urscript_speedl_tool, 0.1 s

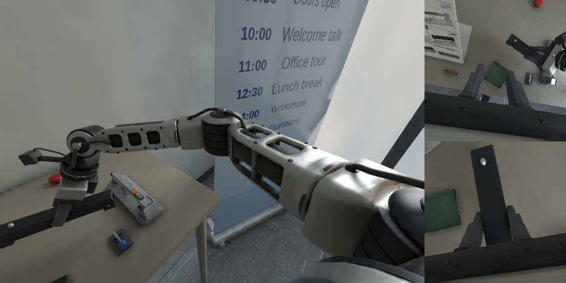R -368 361 255, -49 83 -27, -48 0 88, 38. L -374 111 59, -37 88 30, 62 0 78, 36. Base. Camera 1206, 0 52 85, 100 0 0

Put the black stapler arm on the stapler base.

speedl(in_tool([-0.034, 0.041, -0.074, -0.39, 0.00, 0.56]), a=5) # right
rq_move(192) # right
speedl(in_tool([0.000, 0.000, 0.000, 0.00, 0.00, 0.00]), a=5) # left
rq_move(171) # left
set_base([0.000, 0.000, 0.00])
